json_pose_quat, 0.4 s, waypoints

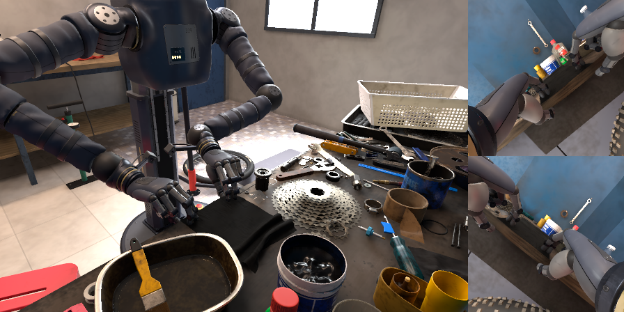R 499 -296 797, 63 17 -76, 73 21 65, 32, tips 15 25 125, 24 71 126, 6 72 126, -10 40 66, -21 39 60. L 498 -165 796, 62 -18 -76, -73 22 -65, 33, tips 15 -25 124, 24 -72 126, 6 -73 126, -10 -40 66, -21 -39 60. Camera 922 -581 1211, -62 64 -45, 71 70 2
{"right": {"position": [0.499, -0.296, 0.797], "rotation": [0.211, 0.568, 0.747, 0.274], "gripper": 0.032, "thumb": [0.015, 0.025, 0.125], "index": [0.024, 0.071, 0.126], "middle": [0.006, 0.072, 0.126], "ring": [-0.010, 0.040, 0.066], "little": [-0.021, 0.039, 0.060]}, "left": {"position": [0.498, -0.165, 0.796], "rotation": [0.206, -0.560, 0.753, -0.276], "gripper": 0.033, "thumb": [0.015, -0.025, 0.124], "index": [0.024, -0.072, 0.126], "middle": [0.006, -0.073, 0.126], "ring": [-0.010, -0.040, 0.066], "little": [-0.021, -0.039, 0.060]}}

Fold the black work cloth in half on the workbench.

{"right": {"position": [0.495, -0.295, 0.798], "rotation": [0.209, 0.569, 0.748, 0.271], "gripper": 0.019, "thumb": [0.015, 0.030, 0.125], "index": [0.024, 0.063, 0.125], "middle": [0.006, 0.065, 0.126], "ring": [-0.010, 0.040, 0.067]}, "left": {"position": [0.496, -0.166, 0.798], "rotation": [0.205, -0.561, 0.754, -0.274], "gripper": 0.021, "thumb": [0.015, -0.029, 0.124], "index": [0.023, -0.063, 0.126], "middle": [0.006, -0.065, 0.125]}}
